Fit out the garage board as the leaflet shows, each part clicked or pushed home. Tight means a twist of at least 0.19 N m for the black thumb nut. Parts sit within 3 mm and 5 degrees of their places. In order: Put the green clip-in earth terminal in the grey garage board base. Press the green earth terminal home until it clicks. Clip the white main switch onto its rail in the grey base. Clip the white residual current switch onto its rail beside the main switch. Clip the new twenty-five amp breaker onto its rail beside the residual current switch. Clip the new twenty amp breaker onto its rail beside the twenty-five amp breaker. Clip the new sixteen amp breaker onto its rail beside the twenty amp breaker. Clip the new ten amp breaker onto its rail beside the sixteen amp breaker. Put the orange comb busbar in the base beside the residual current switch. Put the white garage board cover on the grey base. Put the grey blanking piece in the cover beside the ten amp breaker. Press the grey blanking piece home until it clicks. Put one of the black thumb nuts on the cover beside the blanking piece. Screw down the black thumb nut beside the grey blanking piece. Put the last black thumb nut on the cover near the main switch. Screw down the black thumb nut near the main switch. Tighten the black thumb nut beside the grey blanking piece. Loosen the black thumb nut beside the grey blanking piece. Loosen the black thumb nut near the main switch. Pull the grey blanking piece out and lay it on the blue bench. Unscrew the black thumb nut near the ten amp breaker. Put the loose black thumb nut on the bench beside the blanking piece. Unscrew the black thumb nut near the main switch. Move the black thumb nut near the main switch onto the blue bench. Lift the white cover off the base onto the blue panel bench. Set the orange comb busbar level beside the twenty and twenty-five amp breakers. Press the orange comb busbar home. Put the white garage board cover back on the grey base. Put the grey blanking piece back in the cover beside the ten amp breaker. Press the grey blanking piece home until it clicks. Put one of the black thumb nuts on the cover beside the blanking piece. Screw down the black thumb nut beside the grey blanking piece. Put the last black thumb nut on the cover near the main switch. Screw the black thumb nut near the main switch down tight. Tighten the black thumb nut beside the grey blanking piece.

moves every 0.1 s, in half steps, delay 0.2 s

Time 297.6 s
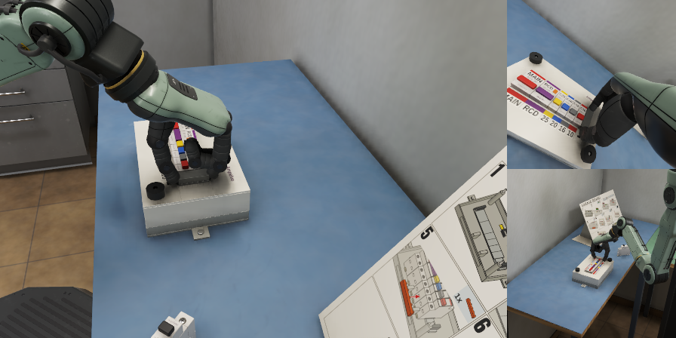C538 R481592365498600499596502526022t519525648i520582649m508552586r487548576e381561387

Ri509453478m500500496r500500497
Rm500500496r500501497
hold
Rt506549480m500500496r500501497
hold
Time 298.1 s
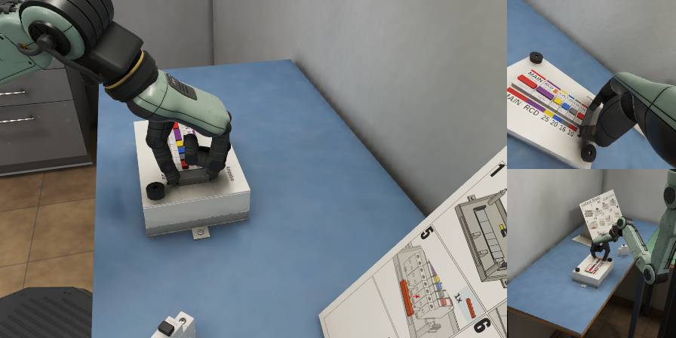C538 R481592365497600499596503526022t520526648i520583649m509552580r487549571e381561387

Rm500501497r500501497
hold
hold
R500506500m500501499r500502499
R500500500
R500498500i510452477
